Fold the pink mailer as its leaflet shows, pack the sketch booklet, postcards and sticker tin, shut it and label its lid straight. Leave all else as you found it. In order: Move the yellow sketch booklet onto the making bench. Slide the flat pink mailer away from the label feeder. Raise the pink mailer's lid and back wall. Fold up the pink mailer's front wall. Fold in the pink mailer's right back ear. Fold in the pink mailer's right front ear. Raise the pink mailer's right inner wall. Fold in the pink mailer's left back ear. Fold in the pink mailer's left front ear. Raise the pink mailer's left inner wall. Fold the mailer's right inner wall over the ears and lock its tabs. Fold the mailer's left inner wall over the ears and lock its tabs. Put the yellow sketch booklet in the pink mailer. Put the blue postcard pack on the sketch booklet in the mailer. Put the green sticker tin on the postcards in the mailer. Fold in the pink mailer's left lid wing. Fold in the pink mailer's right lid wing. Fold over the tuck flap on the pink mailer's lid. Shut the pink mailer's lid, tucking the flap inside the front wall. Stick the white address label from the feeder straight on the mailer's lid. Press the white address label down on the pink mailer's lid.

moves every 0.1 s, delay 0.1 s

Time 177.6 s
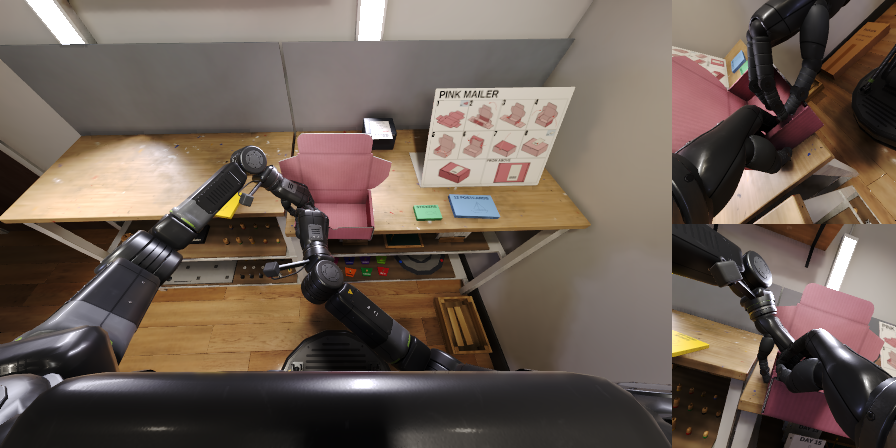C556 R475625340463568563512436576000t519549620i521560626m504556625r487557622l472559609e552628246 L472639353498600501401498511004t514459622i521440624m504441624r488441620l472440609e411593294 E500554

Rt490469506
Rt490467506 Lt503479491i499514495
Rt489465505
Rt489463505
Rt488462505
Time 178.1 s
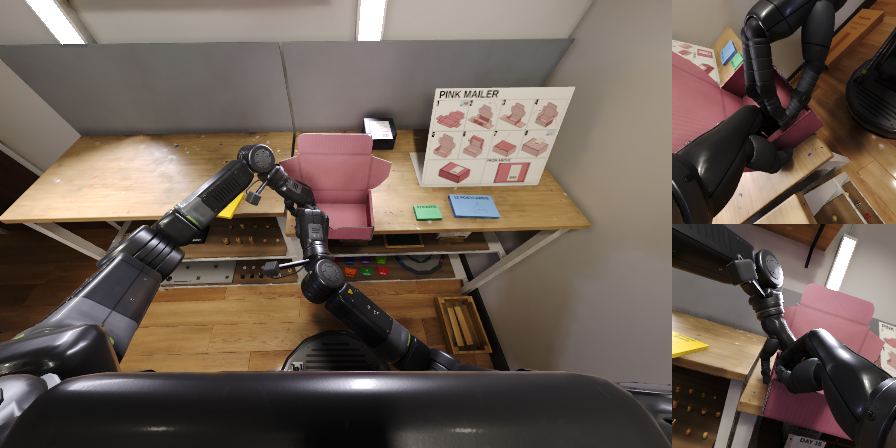C556 R475625340463568563512436576000t518547621i521558626m504556625r487557622l472559609e552628246 L473639353490599502401490511004t514460623i522441624m504442624r488443621l472441609e412592296 E500554

Rt488461505
Rt488460505
Rt488460504
R500508501t488459503
R500500501
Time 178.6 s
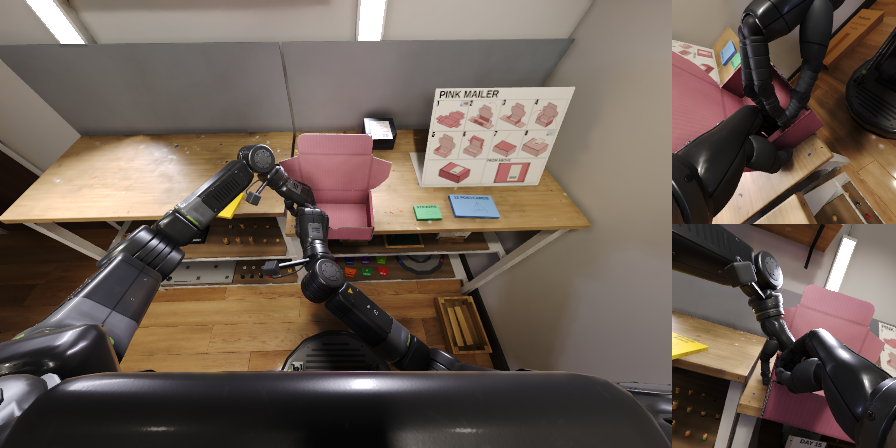C556 R475624340463568564512436576000t517545622i521558626m504556625r487557622l472559609e552628246 L473639353490599502401490511004t514460623i522441624m504442624r488442621l472441609e412592296 E500554

R500492501e499499506
R500489500e499499507
R500492499t493473501 L500501500500500501500
Rt496482500
Rt498490500
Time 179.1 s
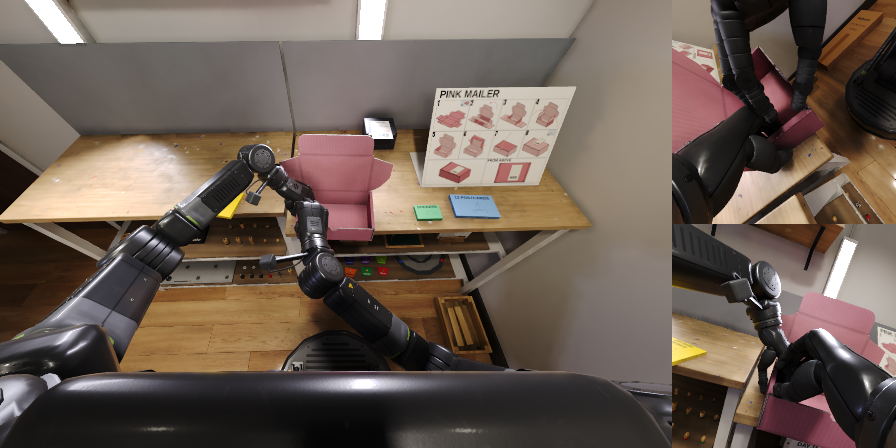C556 R475619340464569563512437577019t510522626i521557626m504556625r487557622l472559609e551628248 L473639353490600501401490512004t514460623i522441624m504442624r488442621l472441609e412592295 E500554

R500503499t500495501 Lt504478490i499515494m501508496r500502500l500502500
Rt501499501
Rt502502501 B503500501
Rt503505500 B513499503
Rt503507499 Lr500503499 B526498506
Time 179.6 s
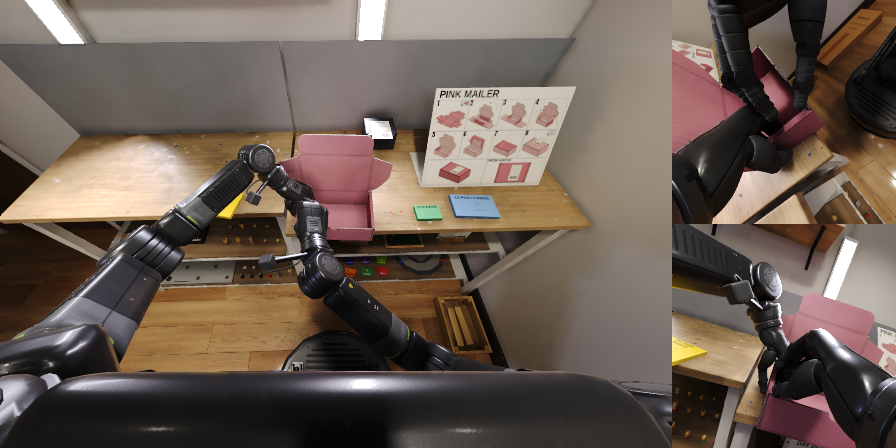C556 R475619340464570562511437577021t510520627i521557626m504556625r487557622l472559609e551628249 L473639353489599502401489512004t515460623i522441624m505442624r488443621l473443609e412592295 E500554

Rt503511498 B535498507
Rt503512498 L502502506 B532499507
B520499504
Rt501505499
hold
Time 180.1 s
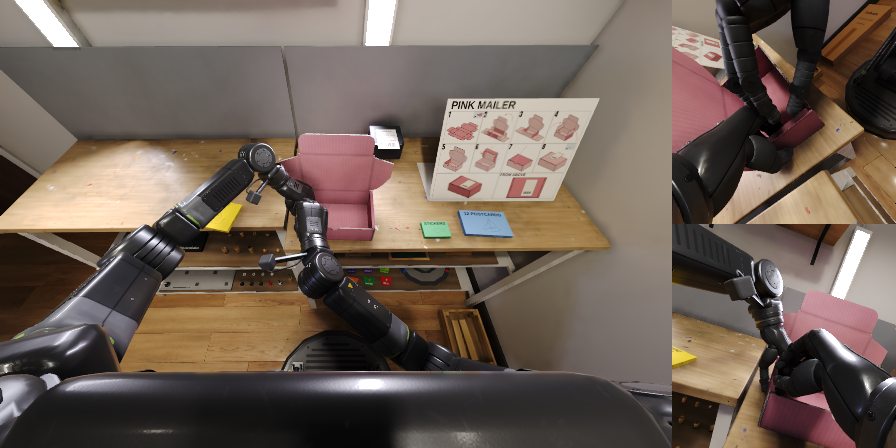C557 R475620339465570562511438578007t514535625i521557626m504556625r487557622l472559609e551627245 L473639352490599501401490512004t516460623i522441624m505442624r487443621l473443609e412591292 E500554

hold
hold
hold
hold
hold
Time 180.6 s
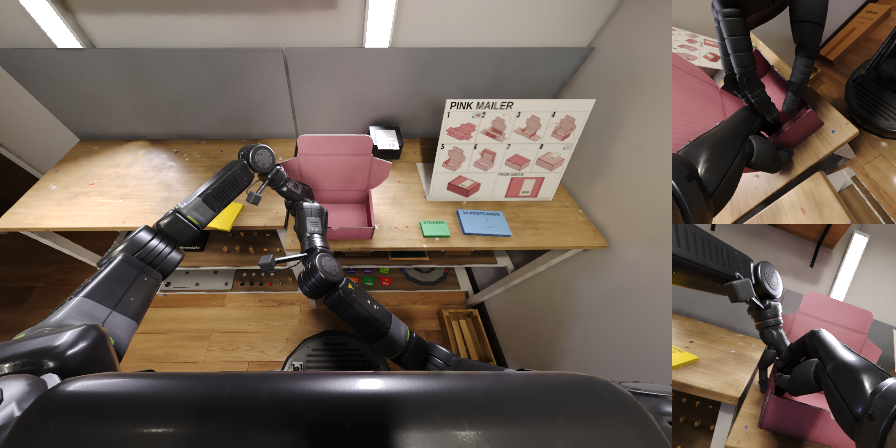C556 R475619340465570562511437577005t515537625i521557626m504556625r487557622l472559609e551628248 L473639353490599501401490512004t516461623i522441624m505442624r487444621l473443609e412592295 E500554

hold
R503498498499500500500 L501499499t502479491i498514494m500507497
R511493492493500497500 L502499500t501490497i499507498m500503499r500501500
R521488485487500494500t500498500i500502500m500503500r500502500l500503500 L502500501t501500500i501500500m501500500r500499500
R528484485484498493500t500497500i500503500m500504500r500503500l500504500e512498513 L503500501t500501500i501499500m500499500l500499500
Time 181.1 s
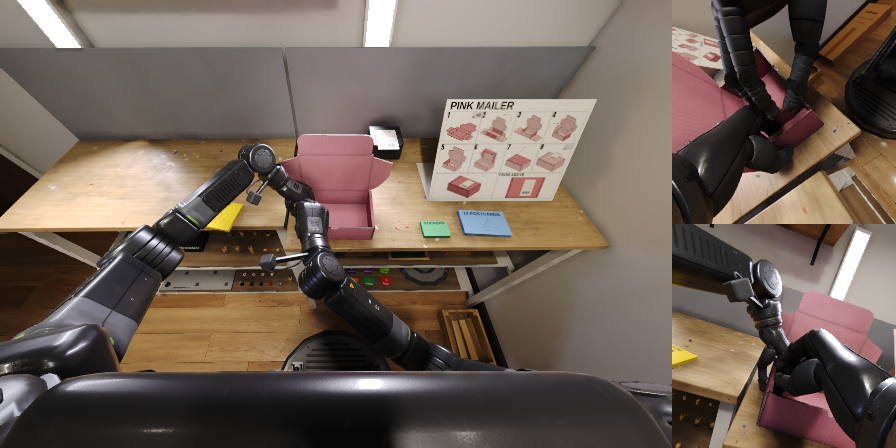C556 R477619339466573560511440579005t515537625i521557626m504556625r487557622l472559609e552628248 L473639353490599501401490512005t515461623i522441624m505442624r487444621l473443609e412592295 E500554

R531485490484497493500t500498500i500502500m500503500r500502500l500502500e521494529 Lt500501500i500498500m500498500r500498500l500498500
R530488498486494492500t500494500i500506500m500505500r500506500l500505500e529489540 L502498500500500499500t500501500i500498500m500497500r500497500l500497500
R528490504488491491500t500498500i500502500m500502500r500502500l500502500e534484544 L502493501500499497500t500502500i500497500m500497500r500496500l500496500
R526492506490488491500t500493500i500507500m500507500r500507500l500507500e538480542 L500478500499497492500t500502499i500497500
R525493506491486492500e536480534 L498463499499494488500i500498500
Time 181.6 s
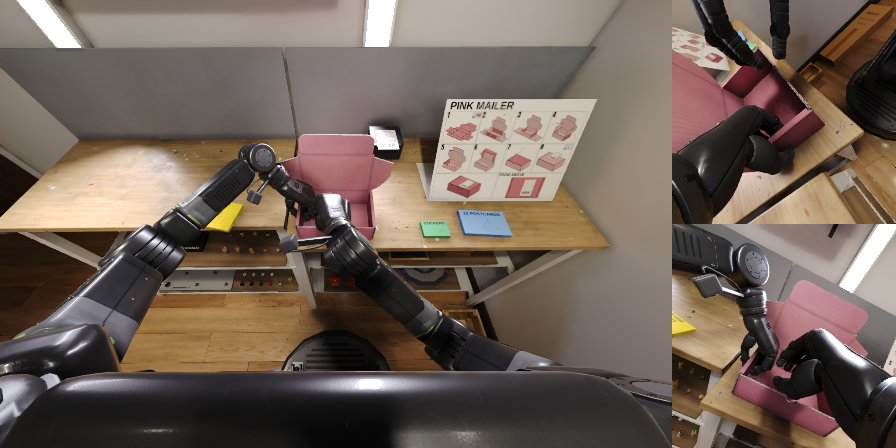C556 R491613334473589537497461592015t515532625i521562625m504562625r487563622l472565609e563624262 L474638353491600501401491511011t516464624i523438625m505439624r487440621l473440609e412592295 E500554

R525494503492484492500 L497458499499492487500t500508500i499495500m500495500r500493500l500492500
R524494501493483491500 L498463498500491490500t499507501i499497501m499496501r500494500
R525495500495484492500 L496471496500489493500t499511501i499492501m499492501r500490500l501491500
R528496500497486493500t501498500i500502500m500501500r500502500l500502500 L491477493500486496500t500505501i499497501m499496501r500496500l500495500
R530497500499489494500t501496500i500504500m500504500r500504500l500504500 L485482490500483498500t500509501i500493500m500492501r500492500l500492500
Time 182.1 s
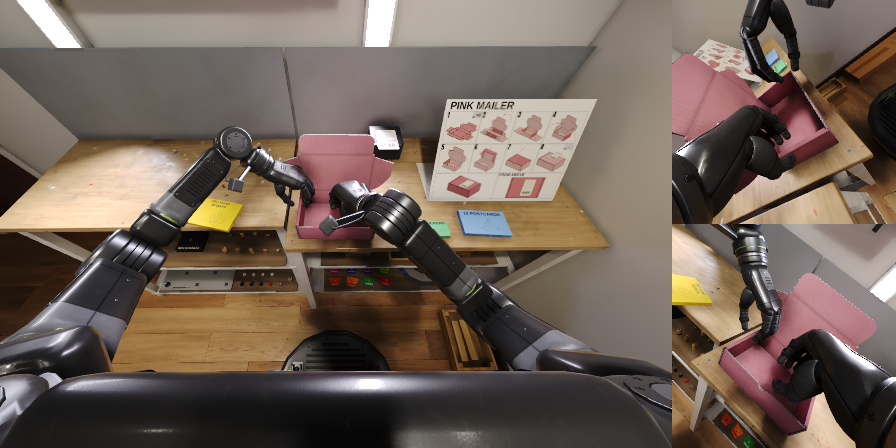C556 R503611335480596519467476591025t514527625i521567625m504567625r487568622l472570609e580614274 L473621353509600501400509497025t515473624i522432625m504433625r487432621l473431609e405591291 E500554

R532496501500493495500t500498500i500502500m500502500r500502500l500502500 L480485487500482499500t500503500i500499500m500498500r500499500l499497500
R538497503501496497500t500494500i500506500m500506500r500506500l500506500 L477487486500481499500t500507500i500494500m500493500r500494500l500493500
R546498504501498497500t500498500i500502500m500502500r500502500l500502500 L475489486500480499500t500501500i500499500m500499500r500499500l500499500
R554500506502498498500t500493500i500507500m500507500r500507500l500507500 L474491489500480500500t500506500i500494500m500494500r500494500l500494500
R557500508502498498500t500498500i500501500m500501500r500501500l500501500 L474494492500480500500t500502500i500499500m500499500r500498500l500499500
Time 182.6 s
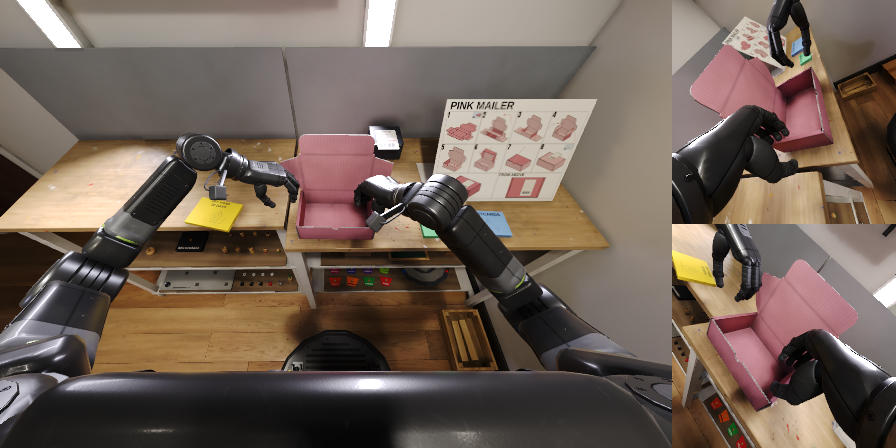C556 R522610337486598516455479587036t515522625i521573626m504573625r487573622l473575609e597607271 L463614347511599504407512466042t515481624i521425626m504425625r487425621l473422610e391590280 E500554

R558501510502499498500t500493500i500506500m500506500r500506500l500506500 L476496495500481499500t500507500i500493500m500493500r500493500l500493500
R555501511503500499500t500498500i500501500m500501500r500501500l500501500 L477498497501482499500t500502500i500499500m500499500r500499500l500499499
R548501510t500493500i500507500m500507500r500507500l500506500 L476499499501481500500t500506500i500494500m500494500r500494500l500494499
R539501508502500500500t500490500i500510500m500510500r500510500l500510500 L476500500500480501500t500502500i500499500m500498500r500499500l500499500
R523500505t500485500i500515500m500515500r500515500l500511499 L475501501500479501500t500507500i500493500m500493500r500493500l500493500
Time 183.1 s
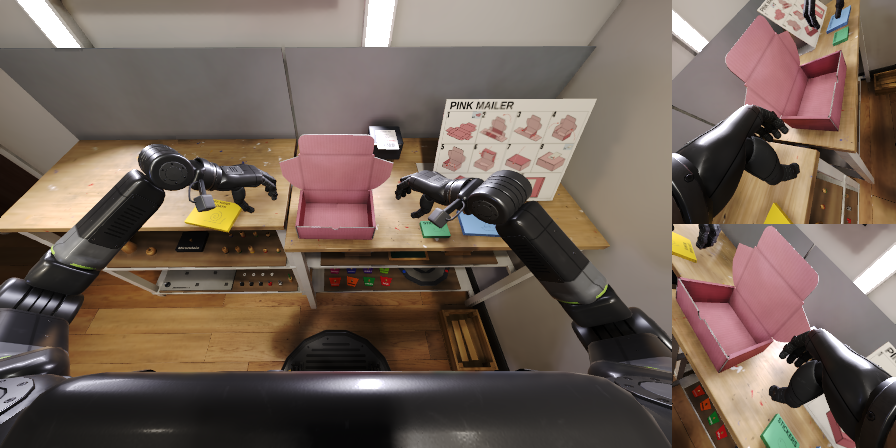C556 R549610342488597520453476585047t515516625i521578626m504578625r487578622l473581609e617596257 L450612345510599509424513437052t515486624i521420626m504420626r487419621l473417609e381587268 E500554

R509500502t500483500i500517500m500517500r500516499l500511497 L475501502501480500500t500502500i500498500m500498500r500498500l500499500
Rt500482499i500514500m500518500r500517499l500512494 L474501502501480500500t500506500i500494500m500494500r500493500l500496499
Rt500484497i500514498m500516499r500516499l500514493 L474500502501480501500t500502500i500498500m500498500r500498500l500499500
Ri500510497r500511499 L475500502501481501500t500507500i500493500m500493500r500493500l499493498
Ri500506498l499507496 L474501502501483501500t500503500i500498500m500498500r500498500l500499500
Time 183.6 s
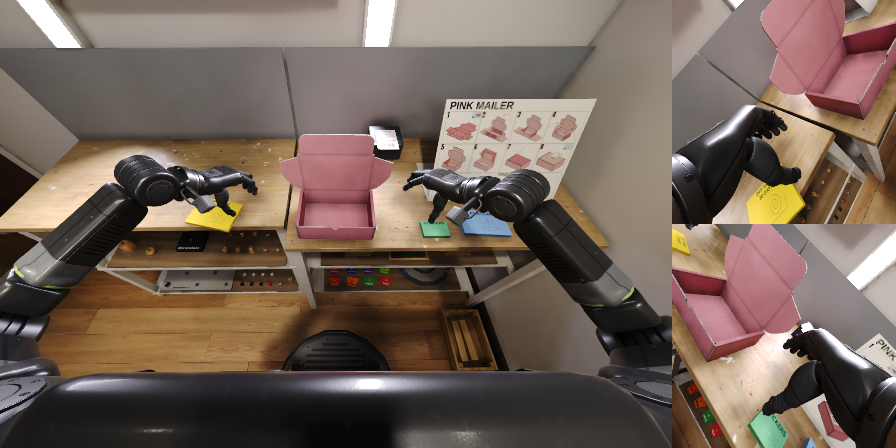C556 R556610343488597521453476585096t515490624i521602625m504604626r487604621l473599605e620594255 L437612346505599512451513414065t515493624i521413626m504413626r487412621l473411609e376584259 E500554

L474502503501485501500t500508500i500493500m500493500r500493500l500495498
Rl499504498 L473502503500487501500t500503500i500497500m500497500r500497500l500497499
L473502504500491501500t500508500i500492500m500492500r500492500l500493497
R500500500 L472503505500494501500t501503500i500497500m500496500r500497500l500497498
L470510509499497501500t501508500i500493500m500492500r500492500l500493497
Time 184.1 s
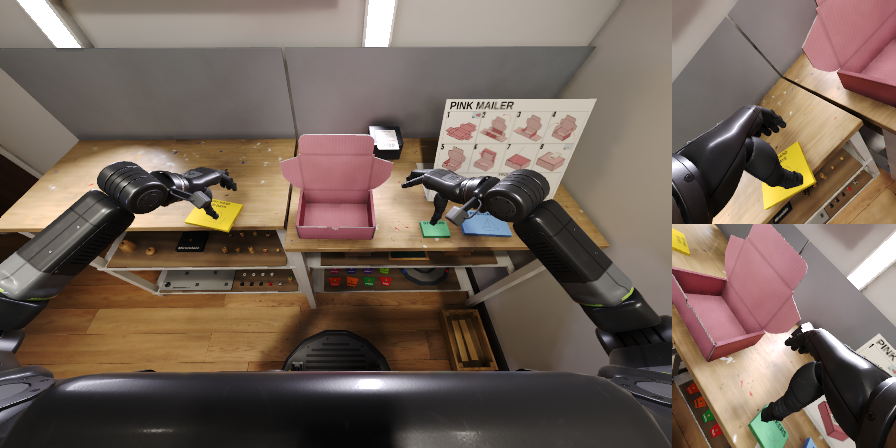C556 R555610343488597521453476585096t515486622i521608623m504608625r487609621l472606601e620594255 L423613348501599514474514405081t514501625i521405626m504406626r487405622l473405607e373582254 E500554

L469519512497499501500t500503500i499497500m500496500r500496500l499496498
L470528516495499501500t500508498i500493498m500492499r500494500l499492496
L474530517495500501500t500511496i500490496m500489497r500489497l500491495
L484521512497500501500t500515493i500486493m500486494r501487495l500488492
Lr501489495
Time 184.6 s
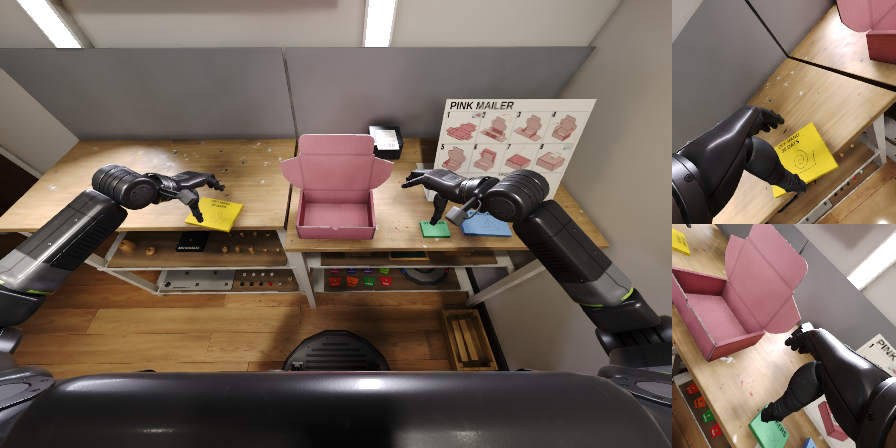C556 R555611343488597521453476585096t515486622i521608623m504608625r487609621l472607601e620594255 L409622354499600509477509403096t515509624i521397625m504396625r487397622l472399604e373582255 E500554

Lt500505497r500494497l499494495
Lt501501499l499497497
Ll499497497
hold
Lt499500500
